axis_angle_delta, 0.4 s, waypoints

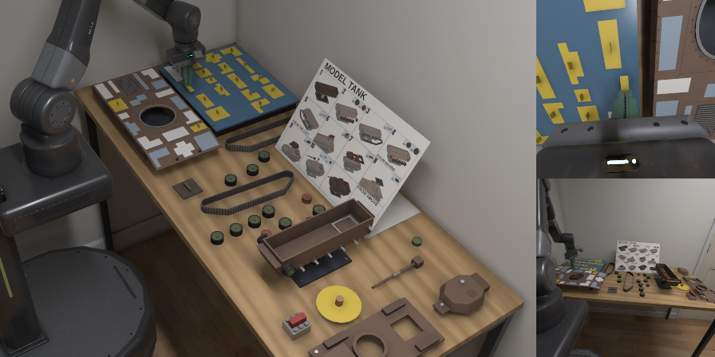R 540 135 868, 0 0 -100, -100 1 0, 1. Base. Camera -302 -1422 2102, 44 58 -68, 82 -56 5

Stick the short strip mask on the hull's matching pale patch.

position: -2.6 1.3 3.9; rotation: 0.36 -0.93 0.05 0.2; gripper: 0.0
base: 0.0 0.0 0.0
